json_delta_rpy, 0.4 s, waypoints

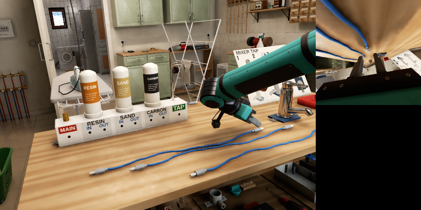R 593 124 45, 21 -75 -62, 96 28 -1, 31. Base. Camera -196 543 398, 95 -8 -30, -10 -99 -6

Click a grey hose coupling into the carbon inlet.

{"arm": {"position": {"x": 2.7, "y": -8.6, "z": -28.2}, "rotation": {"roll": 0.2, "pitch": -0.6, "yaw": -0.6}}, "base": {"forward": 0.0, "left": -0.1, "turn_left": 0.0}}
